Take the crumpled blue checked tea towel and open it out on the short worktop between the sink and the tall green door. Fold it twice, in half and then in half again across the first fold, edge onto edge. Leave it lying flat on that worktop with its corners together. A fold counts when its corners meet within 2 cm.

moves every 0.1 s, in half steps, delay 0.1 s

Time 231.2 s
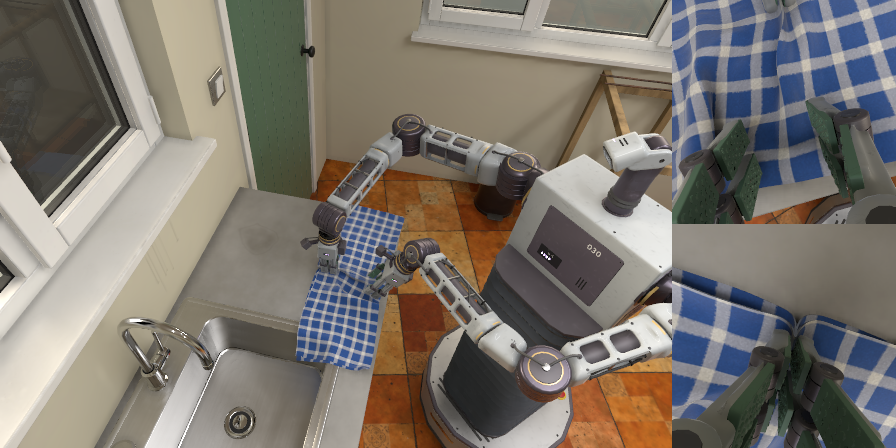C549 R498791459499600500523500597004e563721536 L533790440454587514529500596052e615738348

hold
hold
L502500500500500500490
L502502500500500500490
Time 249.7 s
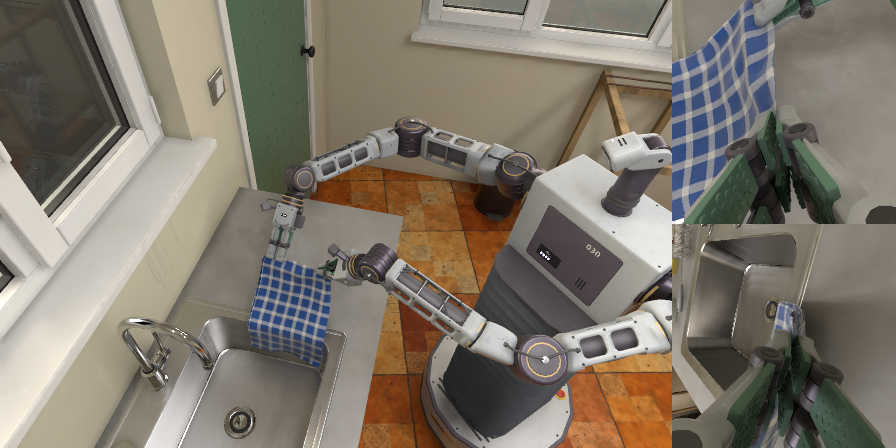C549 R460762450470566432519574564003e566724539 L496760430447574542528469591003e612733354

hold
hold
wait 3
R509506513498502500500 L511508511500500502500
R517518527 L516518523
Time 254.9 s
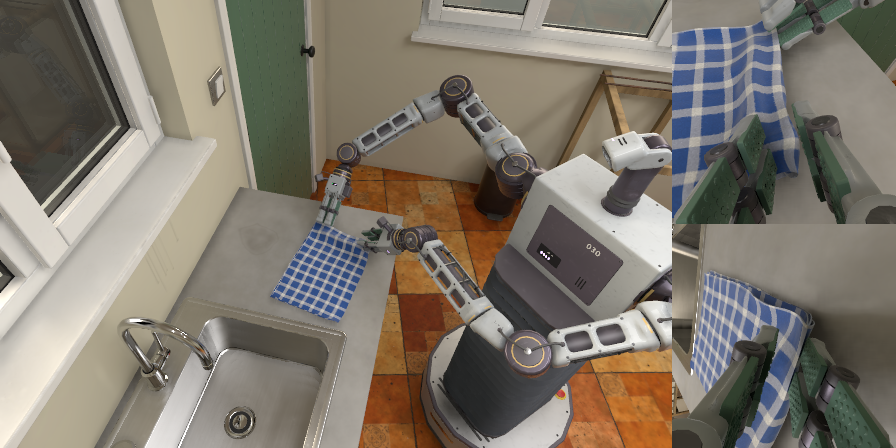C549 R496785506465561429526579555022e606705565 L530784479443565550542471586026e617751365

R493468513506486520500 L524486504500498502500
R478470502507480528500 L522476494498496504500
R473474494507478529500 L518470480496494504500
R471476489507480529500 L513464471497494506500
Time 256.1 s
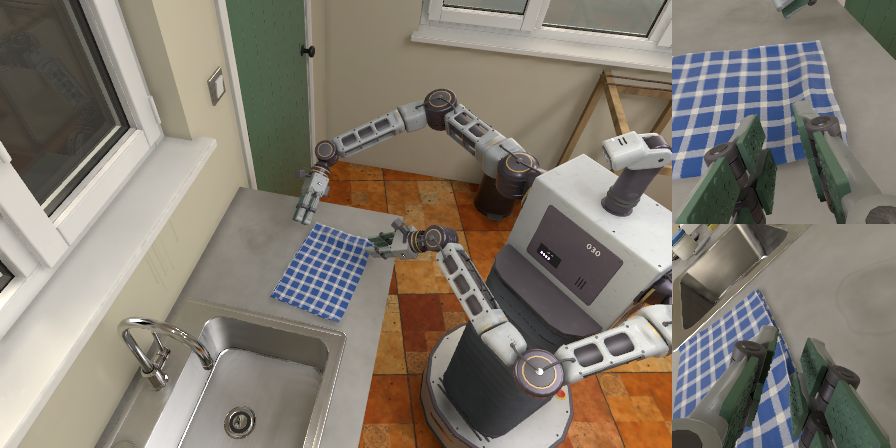C549 R475775496465550421458567561022e591714559 L533773461429560536532482593026e618749351

R449496450507482529500 L481498450495492509500
R451498446507480529500 L481500448495490509500
R452498440507480529500 L479500448495490509500
R454500434507482529500 L479502448495490509500
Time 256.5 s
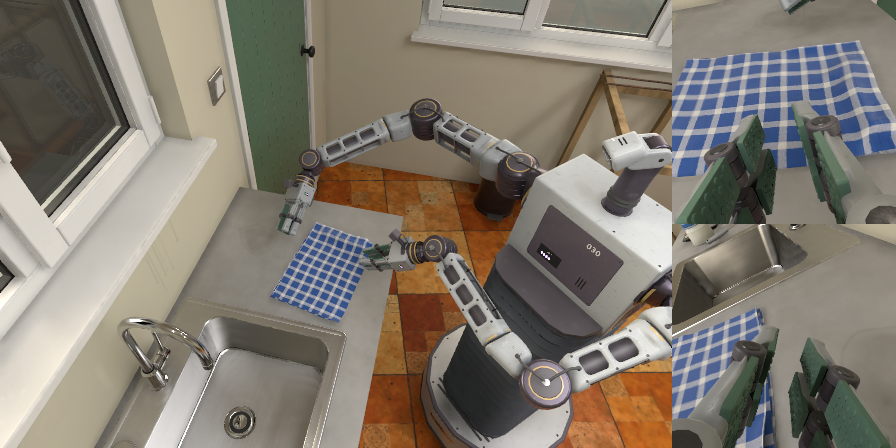C549 R463775485467546418436552556022e578718551 L528773450423557529526487596026e620750345

R457502430507482528500 L479504450495490509500e504498484
R465506425506482526500e448538443 L481506452497490506500e504498484
R470506420506484524500e457546444 L482508454497492506500e505500487
R476512420506486522500e460550441 L482510457495492509500
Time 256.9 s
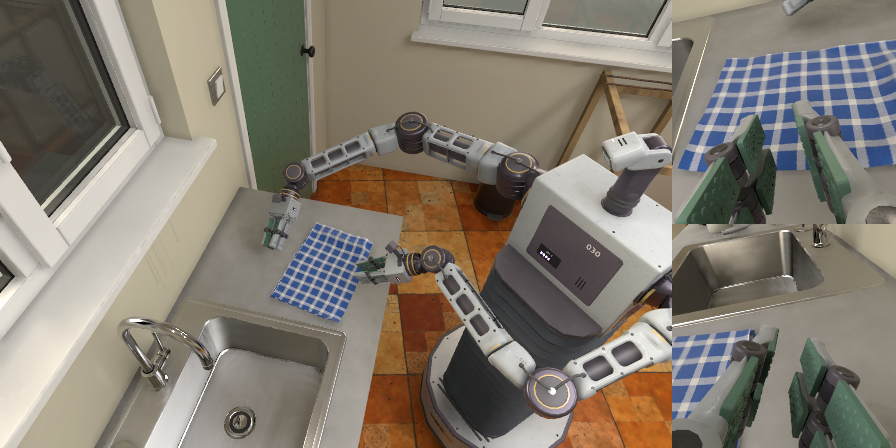C549 R453776470470544415419535547022e567724540 L523775439418554521520492598026e621750341

R476508420504486522500e466548437 L482512457495492509500
R478510420504486522500e467554431 L484514459497492506500
R476510418504486522500e466556419 L482516459497492506500
R478512418504486522500e466546413 L482518461497492506500
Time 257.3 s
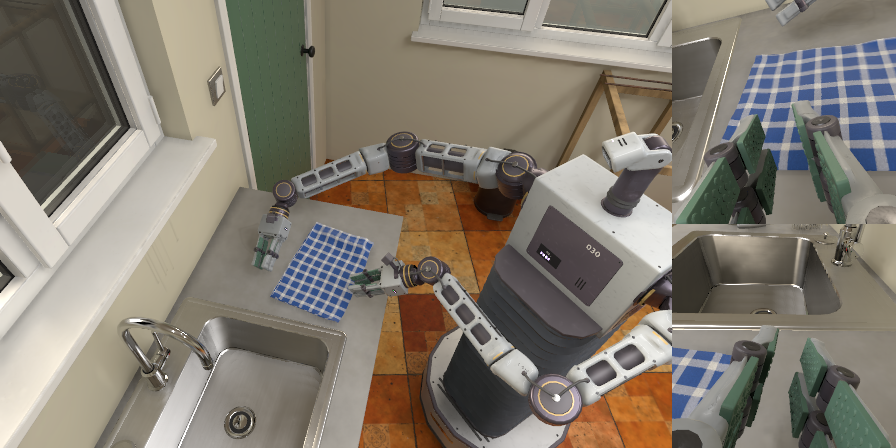C549 R447779452473542413410520538022e559734527 L518778430415550515515496599026e623751338

R478510418504486522500 L482518461497494506500
R479506428504488520500 L485516465497494506500
R484504441503490516500 L489512471496494504500
R492500463503494512500 L494506482
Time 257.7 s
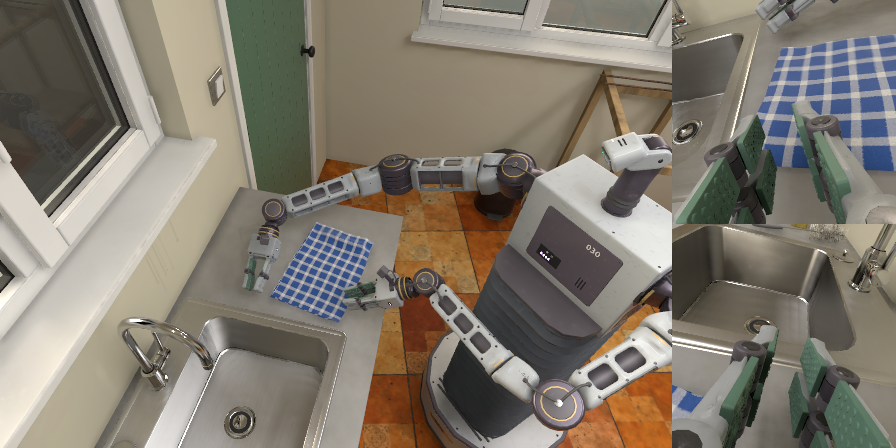C549 R441782435476541412404505528022e553741510 L514783422412546509510499600026e625753336

hold
R504494500
L504496500500500502500
hold
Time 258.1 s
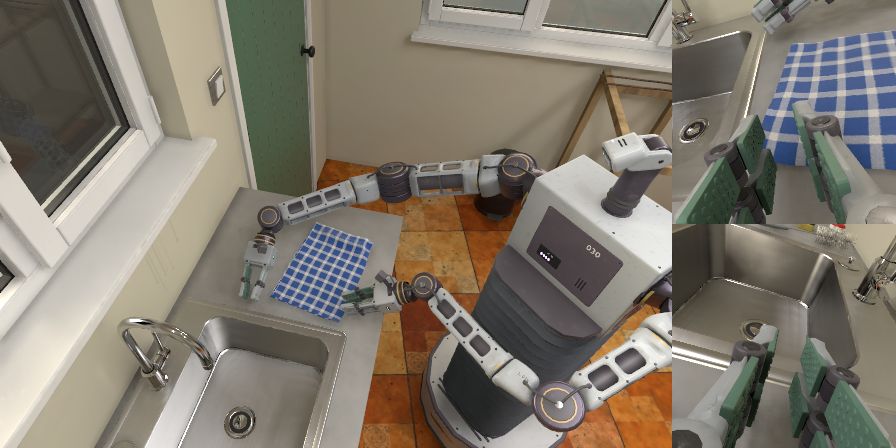C549 R440783430477541412403499525022e551741504 L513784420411546507508500600026e625754336

R506496497
hold
hold
hold
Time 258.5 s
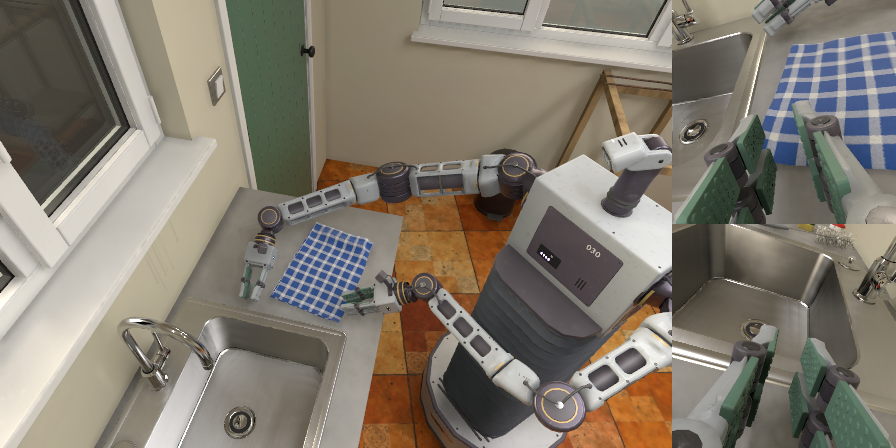C549 R440783430477541412403499525022e551741504 L513784419411545507508500600026e626754336

hold
R506494501 L502496502
hold
R506494501
hold
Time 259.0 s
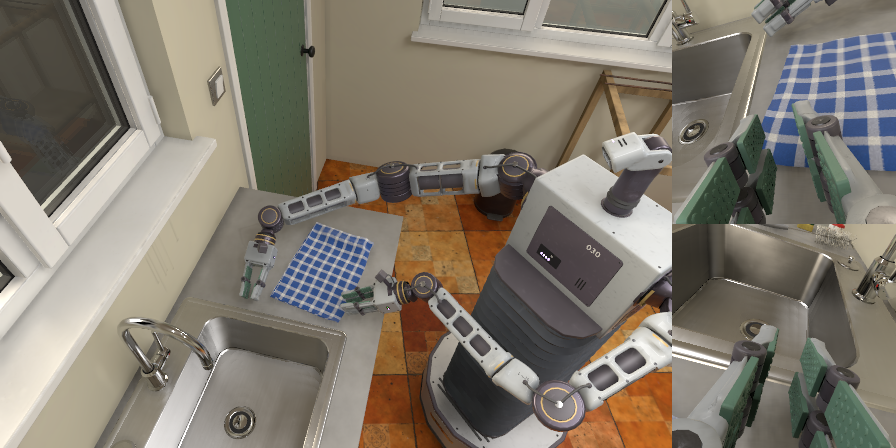C549 R440783431477541412403499525022e551741504 L513784420411545507508500600026e625754336

hold
R510490501508498499500 L501490492499500490500
R514484505516496497500 L501484484498502482500
R519478508522492496500 L500478480496504474500
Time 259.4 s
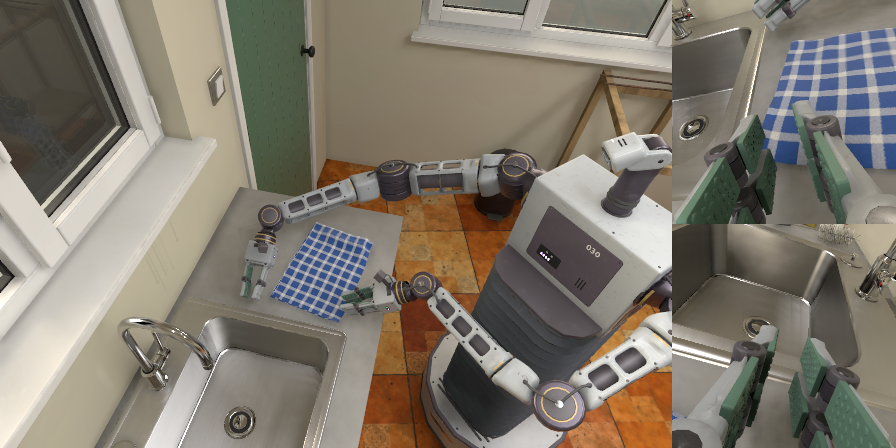C549 R441782431478544413403499524022e551741505 L513783419413549507508500600026e625753336

R523478510526490496500 L500476476495504470500
R523476510528490495500 L498472474495504468500e478448502
R523476512528490495500 L498474474497504466500e478450506
R523476512528490495500 L498474474497504466500
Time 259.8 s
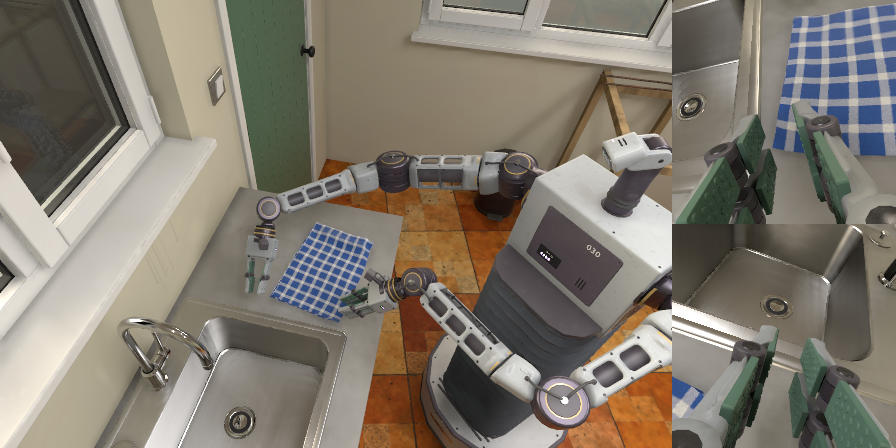C549 R444778433485561422402498518022e550734508 L512778413427567508512501599026e622744334

R523478510528490495500 L500476476495504466500
R523476510528490495500 L500474476495504468500
R523478510526490496500 L500474476497504468500
R521480508522492496500 L502478480497504472500
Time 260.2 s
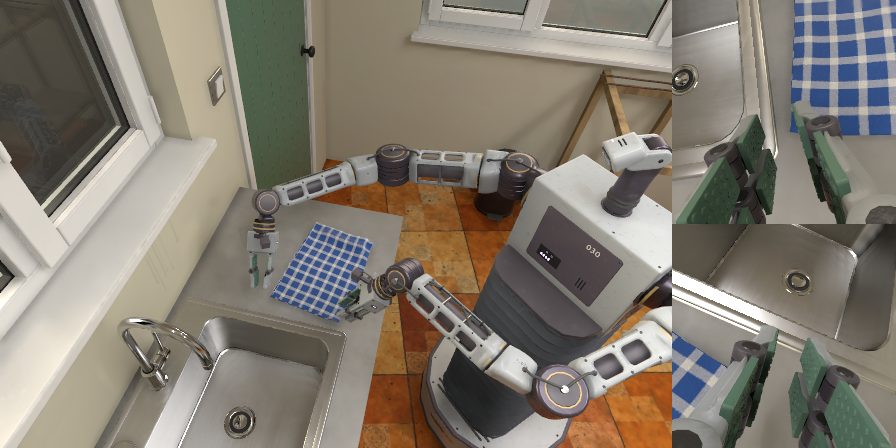C549 R448774436492576435401499510022e549727508 L511774408446584507515501599026e618735337

R515484507516494497500 L502484484496502480500
R510490503510496497500 L501488492497502490500
hold
hold
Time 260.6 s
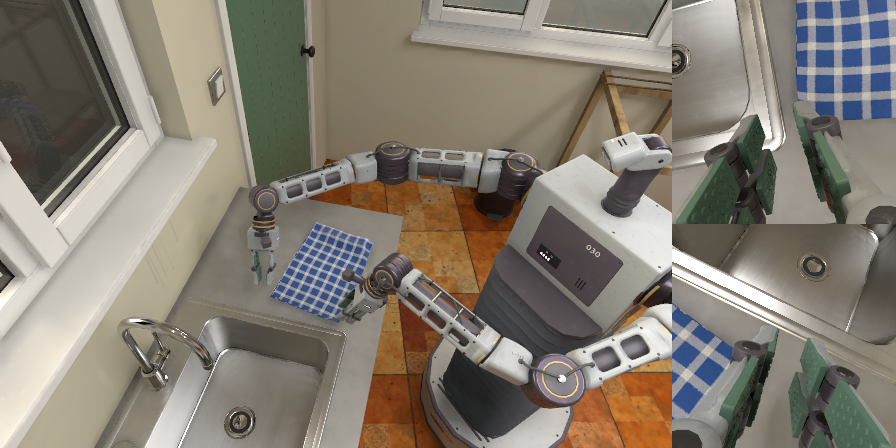C549 R450772437497582443400500507022e548724506 L510771406457590507517500599026e615731341

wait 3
L504498498
R504496498
hold
hold
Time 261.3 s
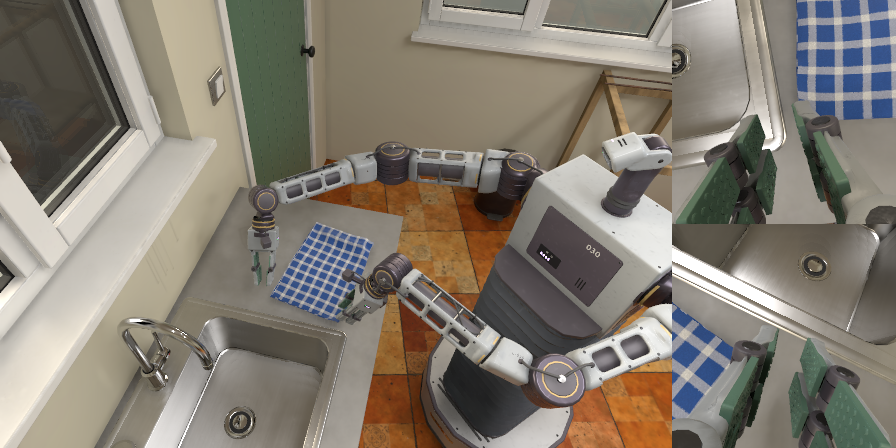C549 R450772437497582443400500507022e548723506 L510771405457590507517500599026e615731341

hold
R511476511500504502540 L512480495502500502540
R516454523500508502540 L517460490502500502540
R519434534500510500540e514476539 L523444488500500502540
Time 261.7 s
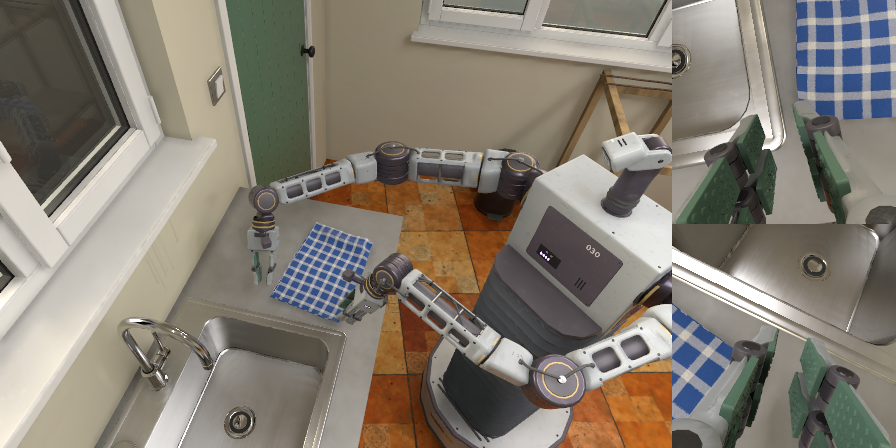C549 R451771438496582443400500508022e548723508 L511770405457590508517500599026e615731340

R524426538500510500539e512470539 L525436488500500502536
R522422542500512500500 L525434486e504472482
R522424540500512500500 L525436486500500502500
R522424540500512500500 L525434486
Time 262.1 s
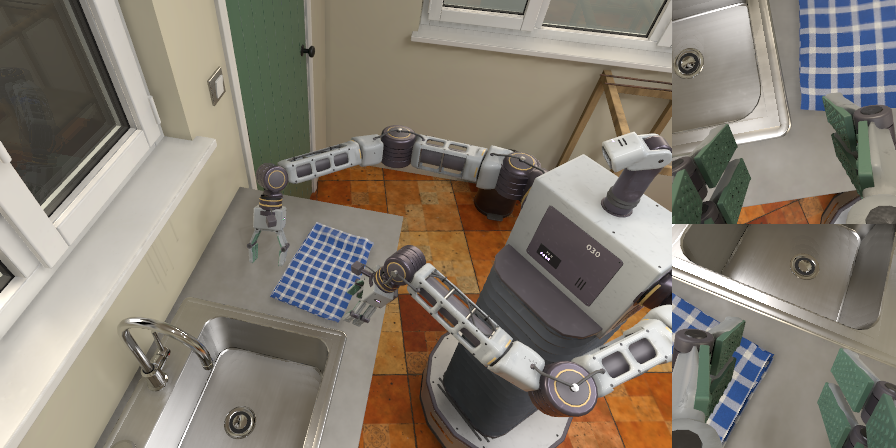C549 R455757446490582444401499516070e553717520 L516758402455589508517500599070e617726334

R522428538500510500500 L525438486500500502500
R517438533500508498500 L521446488
R514452523498506500500 L515460491
R509474511500504500500 L510478495
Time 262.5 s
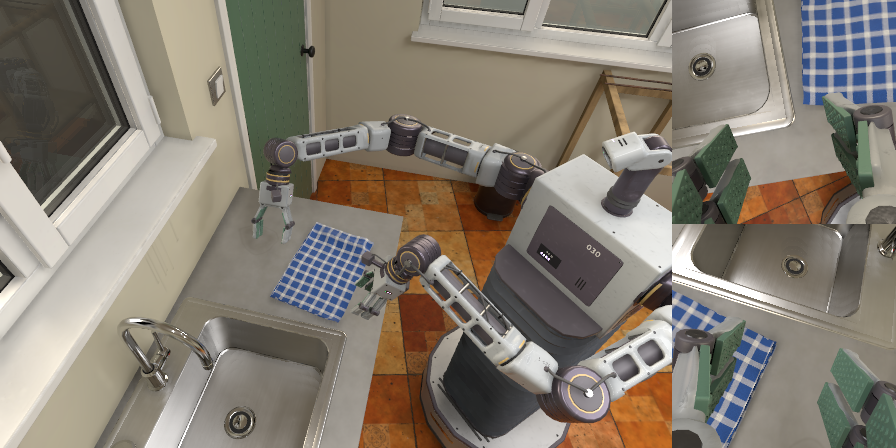C549 R458742454486582444403499524070e557714528 L520745400454588508517500599070e618722330

hold
hold
hold
hold
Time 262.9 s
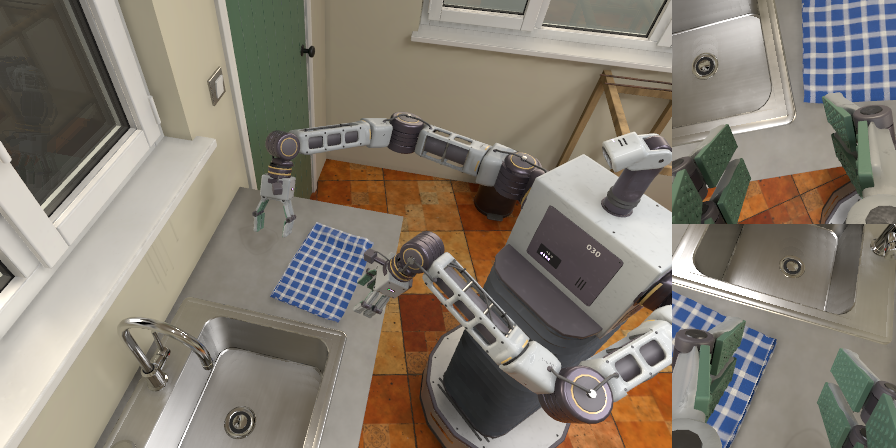C549 R459739456485582445403500526070e558713529 L521743399454588508517500599070e619721330

hold
hold
R504496500
R504496500
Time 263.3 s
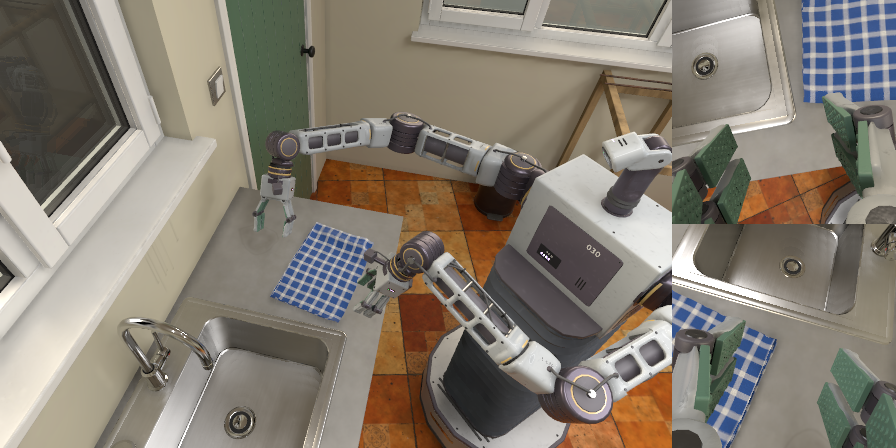C549 R459739456485582445403499526070e558713529 L521743399454588508517500599070e619721330

hold
hold
hold
hold
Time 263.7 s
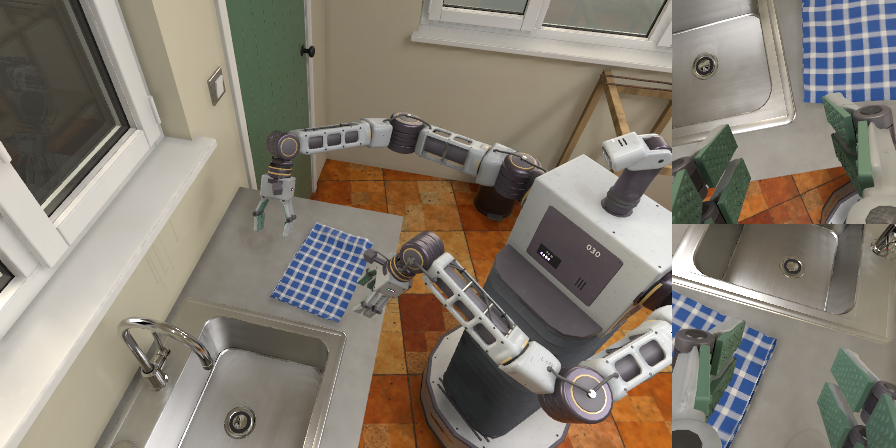C549 R459739456485582445403500526070e558713529 L521743399454588508517500599070e619721330

done
